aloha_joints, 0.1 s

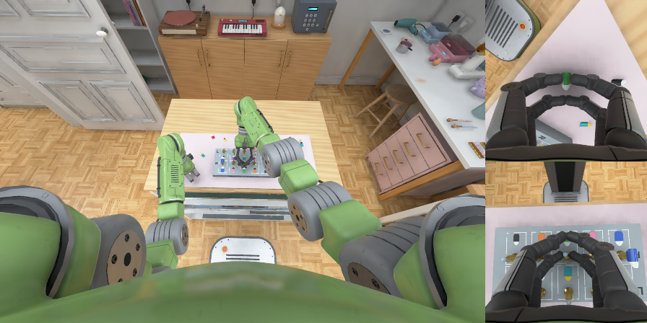R joints -20 43 19 19 135 143 55, 485 1 66, -54 0 -84, 0 100 0, 0, tips 18 -5 146, 18 8 146, -18 12 147, -18 -12 147. L joints 11 -21 53 67 140 121 -7, 448 262 17, 2 -2 -100, 71 71 0, 8, tips 19 12 131, 18 -12 131, -18 -6 130, -18 6 130. Torso joints 773. Base. Camera 99 3 782, 48 1 -88, 2 -100 0
[0.187, -0.367, 0.928, 1.162, 2.440, 2.107, -0.121, 0.07, 0.019, 0.012, 0.131, 0.018, -0.012, 0.131, -0.018, -0.006, 0.130, -0.018, 0.006, 0.130, -0.353, 0.743, 0.330, 0.327, 2.355, 2.500, 0.961, 0.00, 0.018, -0.005, 0.146, 0.018, 0.008, 0.146, -0.018, 0.012, 0.147, -0.018, -0.012, 0.147, 0.773, 0.000, 0.000, 0.000]

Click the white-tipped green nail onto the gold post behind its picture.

[0.186, -0.367, 0.928, 1.162, 2.440, 2.108, -0.121, 0.00, 0.019, 0.005, 0.126, 0.019, -0.004, 0.127, -0.018, 0.001, 0.126, -0.018, -0.001, 0.126, -0.351, 0.731, 0.345, 0.326, 2.350, 2.506, 0.956, 0.00, 0.018, -0.003, 0.145, 0.018, 0.004, 0.145, -0.018, 0.005, 0.144, -0.018, -0.005, 0.145, 0.773, 0.000, 0.000, 0.000]
